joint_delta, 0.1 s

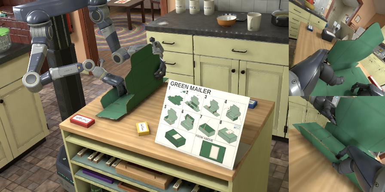R joints 49 48 -97 105 28 -50 38, 481 -32 21, 10 21 -97, 88 45 18, 12, tips 21 42 123, 21 54 124, 3 84 127, -12 46 120, -27 51 109. L joints 23 24 -13 80 71 -65 11, 584 111 109, 5 -94 -34, -100 -5 0, 60, tips 15 -9 124, 21 -84 125, 4 -84 125, -12 -85 122, -27 -87 109. Torso joints 601. Base. Camera 1815 -1149 885, -64 62 -46, 73 68 -9

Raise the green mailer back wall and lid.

R572432449524371559506488t500536478i497472483m500498500r500498500l500500500 L510462505515535478425498t500500500i500504501m500500500 B500500500
